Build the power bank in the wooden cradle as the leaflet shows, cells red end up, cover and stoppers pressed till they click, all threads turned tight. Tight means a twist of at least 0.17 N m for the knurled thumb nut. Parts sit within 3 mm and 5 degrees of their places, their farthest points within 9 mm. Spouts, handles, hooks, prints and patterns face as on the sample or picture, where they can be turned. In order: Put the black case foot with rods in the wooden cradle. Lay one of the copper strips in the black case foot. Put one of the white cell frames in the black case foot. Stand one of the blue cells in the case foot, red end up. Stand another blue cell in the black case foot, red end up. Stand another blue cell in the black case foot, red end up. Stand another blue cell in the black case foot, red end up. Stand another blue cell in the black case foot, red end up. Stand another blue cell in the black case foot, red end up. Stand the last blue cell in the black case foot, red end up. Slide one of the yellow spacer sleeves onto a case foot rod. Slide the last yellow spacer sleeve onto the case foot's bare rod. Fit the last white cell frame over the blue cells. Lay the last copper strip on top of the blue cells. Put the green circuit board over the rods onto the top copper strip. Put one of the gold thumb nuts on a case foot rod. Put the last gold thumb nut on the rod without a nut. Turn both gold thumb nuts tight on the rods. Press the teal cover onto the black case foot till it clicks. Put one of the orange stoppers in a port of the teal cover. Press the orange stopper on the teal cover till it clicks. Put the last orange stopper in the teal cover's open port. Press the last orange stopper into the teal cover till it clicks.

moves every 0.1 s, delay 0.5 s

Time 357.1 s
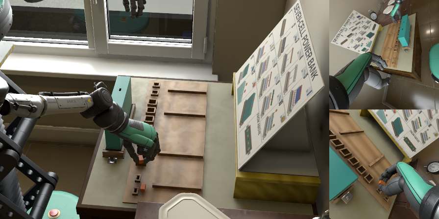C538 R485709474500600498598501519008t515533624i524555626m506556625r490540557l478542552e418617409 L474673600499600501446499584032t515477624i524430626m506430626r490460566l478461559e392664630

R485488552500508500500e531499535
R484489552500508501500e530501539
R484488552500508500500e528502542
R484489550500508500500e525502544
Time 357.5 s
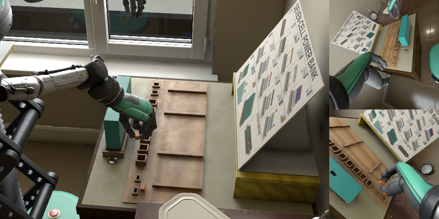C538 R482697482500600498599501514008t515533624i524555626m506556625r490542556l478542551e420614411 L474673600499600501446499584032t515477624i524430626m506430626r490460566l478461559e392664630

R485492546500507500500e521502545
R487495540500506500500
R492504526501504500500
R496512511
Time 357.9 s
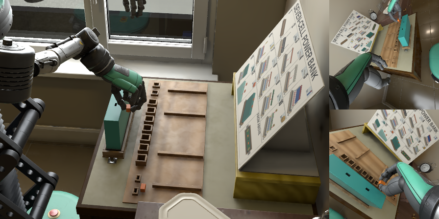C538 R475691506499600498600501500008t515533624i524555626m506556625r490542556l478542551e435614430 L474673600499600501446499584032t515477624i524430626m506430626r490460566l478461559e392664630

R499511502
hold
hold
hold
